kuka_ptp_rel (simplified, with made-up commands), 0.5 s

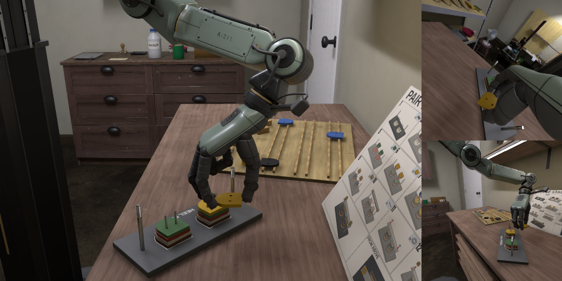R joints 19 42 35 -24 -101 141, 575 -276 94, 6 -4 -100, -93 -37 -4, 45, tips 20 23 149, 31 87 150, 7 86 150, -13 52 68. Torso joints 825. Base. Camera 737 -925 452, -27 90 -35, 96 28 -2

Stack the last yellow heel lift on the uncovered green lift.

PTP_REL {A1 7.14, A2 -0.67, A3 2.07, A4 7.17, A5 -5.38, A6 12.07}
GRIP(29.7)
SET_thumb({thumb_x -1.3, thumb_y -0.2, thumb_z -0.6})
